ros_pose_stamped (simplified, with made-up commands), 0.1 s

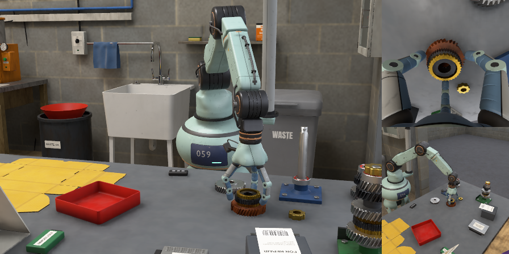R 536 210 45, 0 0 -100, -37 93 0, 86, tips 0 -51 147, 44 25 147, -44 25 147. Base. Camera 1669 333 487, -95 -24 -22, -24 97 -1
pose: {position: {x: 0.5364, y: 0.2097, z: 0.0448}, orientation: {x: 0.190, y: -0.982, z: 0.002, w: 0.002}}
gripper: {position: 0.0857}
thumb: {thumb_x: 0.0000, thumb_y: -0.0513, thumb_z: 0.1466}
index: {index_x: 0.0438, index_y: 0.0254, index_z: 0.1466}
middle: {middle_x: -0.0438, middle_y: 0.0253, middle_z: 0.1467}
base: {forward: 0.0000, left: 0.0000, turn_left: 0.000}

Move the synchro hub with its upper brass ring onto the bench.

pose: {position: {x: 0.5369, y: 0.2088, z: 0.0392}, orientation: {x: 0.190, y: -0.982, z: 0.002, w: 0.001}}
gripper: {position: 0.0859}
thumb: {thumb_x: 0.0000, thumb_y: -0.0512, thumb_z: 0.1466}
index: {index_x: 0.0441, index_y: 0.0257, index_z: 0.1466}
middle: {middle_x: -0.0441, middle_y: 0.0252, middle_z: 0.1469}
